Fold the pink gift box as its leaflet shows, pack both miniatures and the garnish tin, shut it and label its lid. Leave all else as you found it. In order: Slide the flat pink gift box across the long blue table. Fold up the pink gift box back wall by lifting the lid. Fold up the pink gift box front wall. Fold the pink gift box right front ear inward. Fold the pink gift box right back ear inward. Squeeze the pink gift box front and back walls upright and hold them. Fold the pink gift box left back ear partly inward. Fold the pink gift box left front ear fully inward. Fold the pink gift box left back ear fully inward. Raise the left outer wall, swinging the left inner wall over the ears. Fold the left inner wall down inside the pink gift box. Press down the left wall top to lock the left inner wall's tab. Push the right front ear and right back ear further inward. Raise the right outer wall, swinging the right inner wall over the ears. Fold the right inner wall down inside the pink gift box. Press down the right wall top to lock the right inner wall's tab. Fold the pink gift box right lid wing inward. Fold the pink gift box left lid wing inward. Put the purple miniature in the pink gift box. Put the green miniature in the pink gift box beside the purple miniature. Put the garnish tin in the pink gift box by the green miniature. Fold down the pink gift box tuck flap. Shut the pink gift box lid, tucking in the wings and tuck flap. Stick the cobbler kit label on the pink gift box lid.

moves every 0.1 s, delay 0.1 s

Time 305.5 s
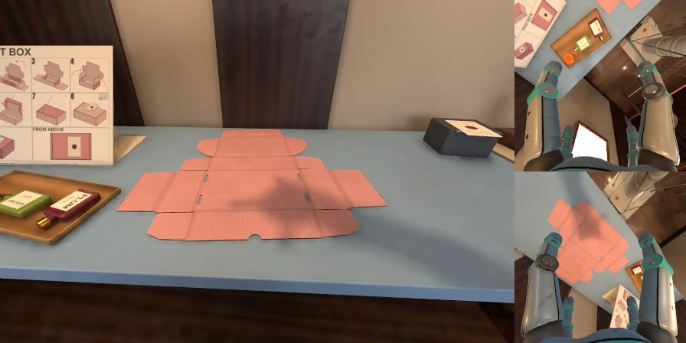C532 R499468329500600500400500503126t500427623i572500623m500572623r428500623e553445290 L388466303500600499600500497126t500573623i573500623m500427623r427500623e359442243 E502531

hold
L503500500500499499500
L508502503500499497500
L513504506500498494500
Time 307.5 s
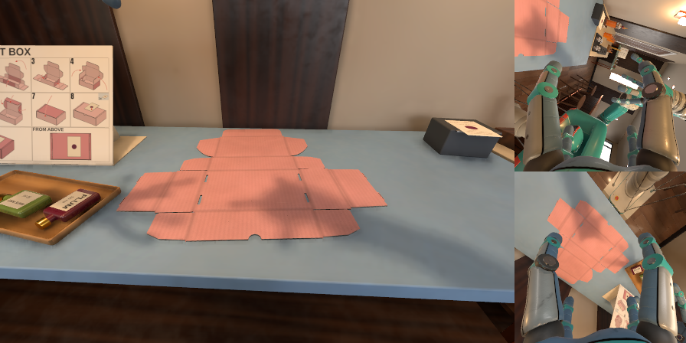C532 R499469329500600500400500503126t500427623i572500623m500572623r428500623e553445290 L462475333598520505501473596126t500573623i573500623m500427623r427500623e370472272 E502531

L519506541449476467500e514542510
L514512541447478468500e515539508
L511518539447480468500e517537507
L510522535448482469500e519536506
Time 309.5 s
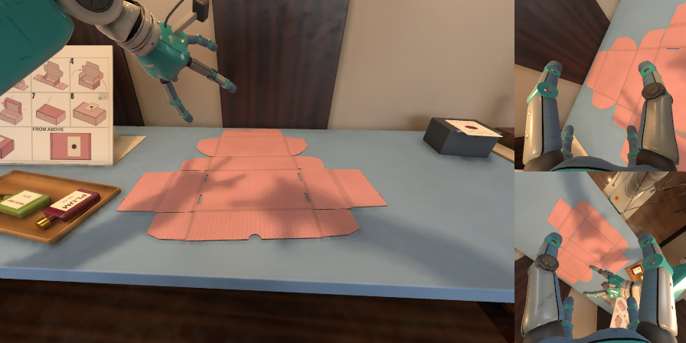C532 R499468329500600500400500503126t500427623i572500623m500572623r428500623e553445290 L471522363538563568588499453126t500573623i573500623m500427623r427500623e409521278 E502531

L484514484475491487500e507507496
L487510484478493489500e507506497
L490508485481494490500e505505497
L492506486484495491500e504505497
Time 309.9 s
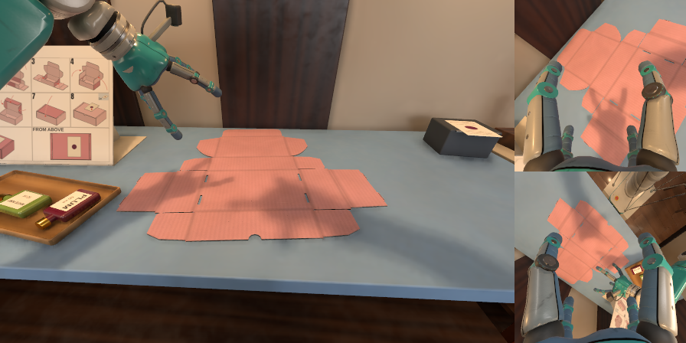C532 R499469329500600500400500503126t500427623i572500623m500572623r428500623e553445290 L464528356543577547590466472126t500573623i573500623m500427623r427500623e412524276 E502531

L493504488487497493500e503504498
L495503490490498495500e503503498
L497501493493499497500
L498499495496499498500
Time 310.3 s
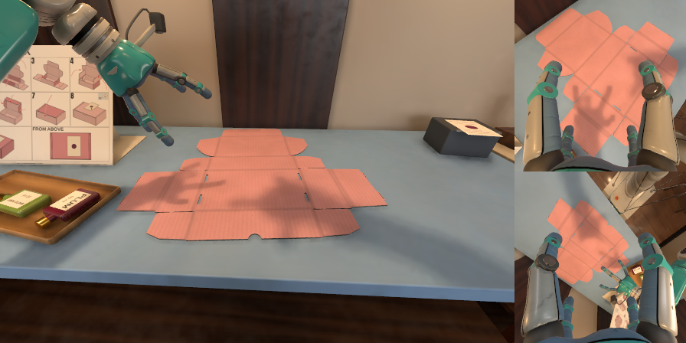C532 R499468329500600500400500503126t500427623i572500623m500572623r428500623e553445290 L461531351550580533586452486126t500573623i573500623m500427623r427500623e414525275 E502531

hold
L500499499
hold
hold
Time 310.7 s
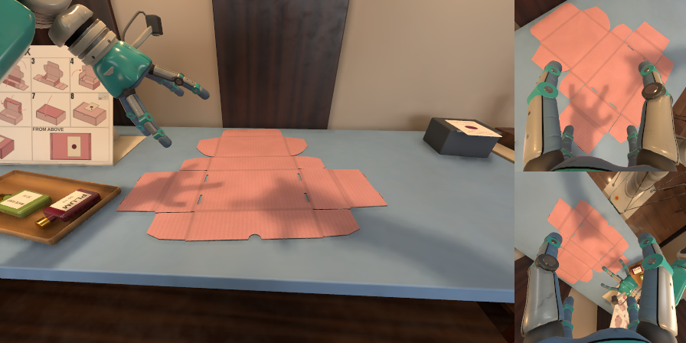C532 R499468329500600500400500503126t500427623i572500623m500572623r428500623e553445290 L461532350551580531586450489126t500573623i573500623m500427623r427500623e414526275 E502531

hold
hold
L500497498
hold
hold
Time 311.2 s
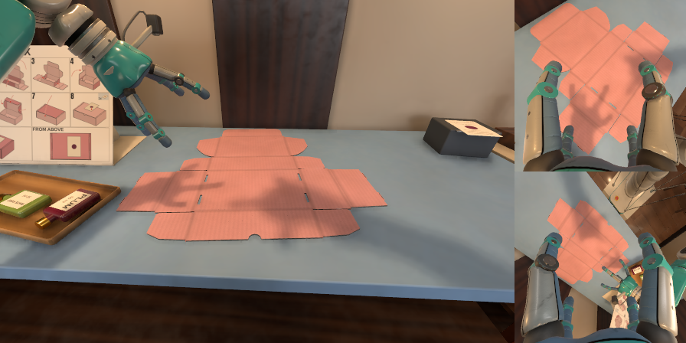C532 R499468329500600500400500503126t500427623i572500623m500572623r428500623e553445290 L461531350551580531586450488126t500573623i573500623m500427623r427500623e414526275 E502531

L500498499
hold
hold
R511515509498512504500t500507500i493500500m500493500r507500500e518507505 L497502506t500492500i492500500m500508500r508500500
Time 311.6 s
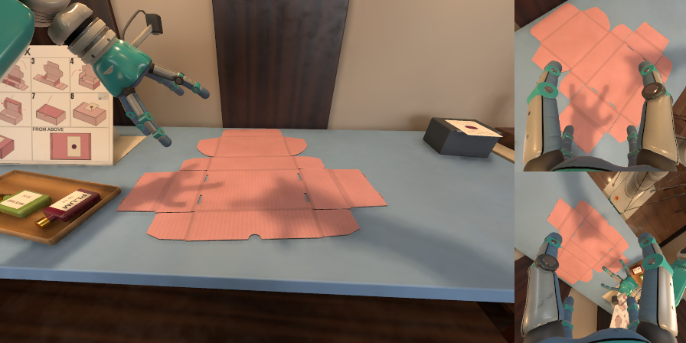C532 R499468329500600500400500503126t500427623i572500623m500572623r428500623e553445290 L461531350551580531586450489126t500573623i573500623m500427623r427500623e414526275 E502531

R522532520496524508500t500512500i488500500m500488500r512500500e535514508 L494505513t500488500i488500500m500512500r512500500
R528540526495529510500t500511500i489500500m500489500r511500500e538522509 L494507518t500489500i489500500m500511500r511500500
R527539525495530510500t500509499i490500499m500490499r510500499e535527507 L495507517t500491499i489500499m500511499r511500499
R525538523495530510500t500506500i490500500m500490500r510500500 L493507515t500494500i489500500m500511500r511500500
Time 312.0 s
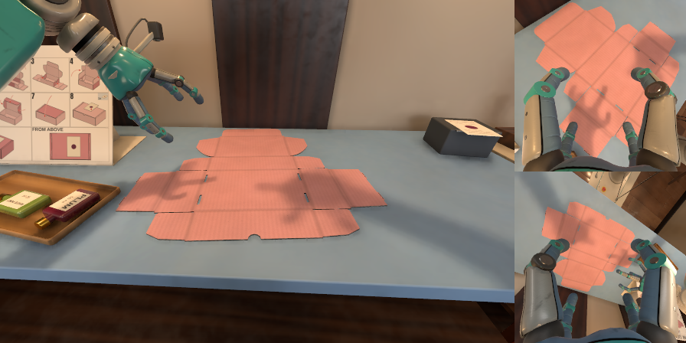C532 R508482338488599496407490536109t500439623i561500624m500561624r439500624e564450293 L459534355551580531586450489108t500561623i561500623m500439623r439500623e413524277 E502531

R525538523496529510500t500505500i489500500m500489500r511500500 L493507514t500495500i489500500m500511500r511500500
R526539524496529510500t500505500i488500500m500488500r512500500 L495510514t500495500i495500500m500505500r505500500
R526539524496529510500t500506500i489500500m500489500r511500500 L496513513t500494500i495500500m500505500r505500500
R524538522498529510500t500508500i496500500m500496500r504500500 L496514511t500492500i496500500m500504500r504500500
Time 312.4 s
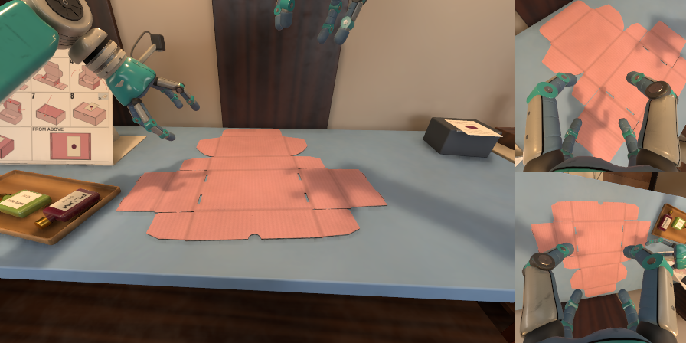C532 R518499348471596498434482573089t500446623i548500623m500548623r452500623e577463295 L456539362551580531586450489091t500554623i551500623m500449623r449500623e414521279 E502531

R523538520500529510500t500508500i495500500m500495500r505500500 L496514510501500500500t500499500i493500500m500507500r507500500
R522538519503529510500t500509500 L498514510t500487499i475500496m500525496r525500496
R521538519505529510500t500501500i493500499m500493499r507500499 L499515509t500498500i499500500m500501500r501500500
R521538518506529510500t500514498i475500494m500475494r525500494 L500516507t500497500i498500500m500502500r502500500
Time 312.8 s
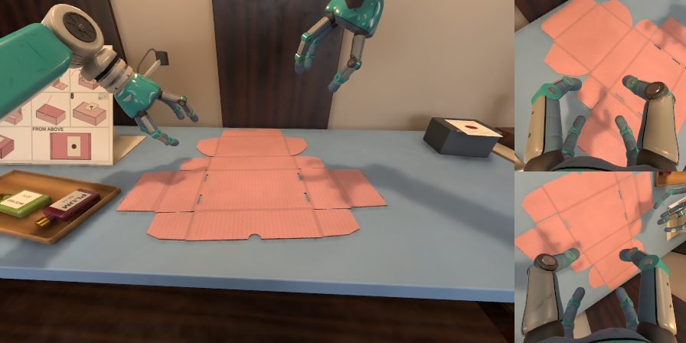C532 R528516358460590515475474593074t500455623i543500623m500543623r457500623e589477292 L455545367551580531586450488069t500545623i537500622m500463622r463500622e415519281 E502531

R521538517506529509500t500504499i494500499m500494499r506500499 L501516505t500503500i512500501m500488501r488500501
R520538517506529509500t500502500i505500501m500505501r495500501 L502516505i507500500m500493500r493500500
R519539518506529510500 L501517505
R517540518505528510500 L501515503
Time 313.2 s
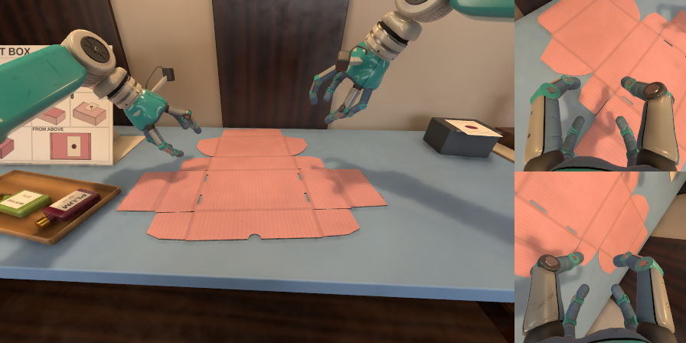C532 R538536368460581543526465590065t500460623i538500623m500538623r462500623e600493285 L455554370551580531586450488078t500546623i546500623m500454623r454500623e418518282 E502531

R514540517504525508500 L501511501
R506542515503515505500 L500508500
R498543512 L500507500
R497536507501501500500 L500508500
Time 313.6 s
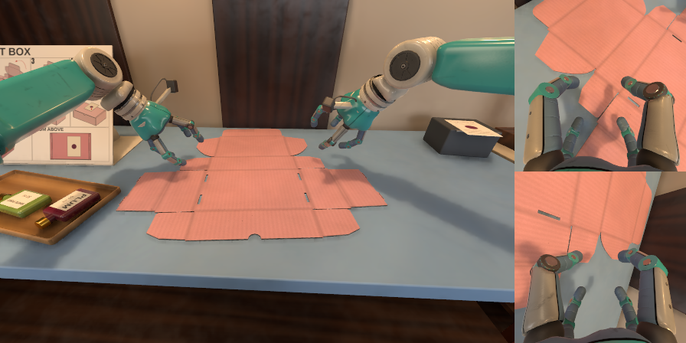C532 R542552375465576555550465580069t500459623i541500623m500541623r459500623e597501283 L456559371551580531586450488079t500547623i546500623m500454623r454500623e419518282 E502531

R499525502 L500507500
R500513499
hold
hold
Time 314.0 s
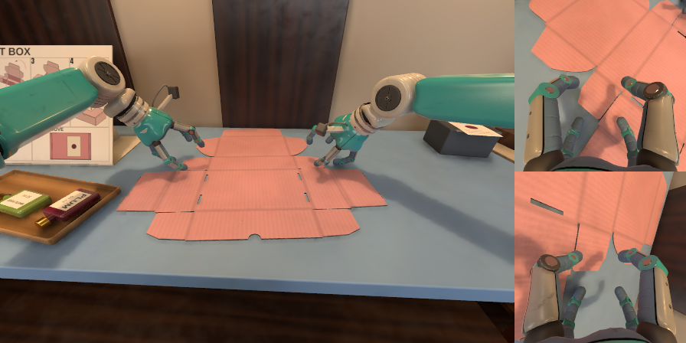C532 R541562376466576555550465579069t500459623i541500623m500541623r459500623e591507283 L456561371551580531586450488079t500547623i546500623m500454623r454500623e420519282 E502531

L500499499
hold
hold
R500497499
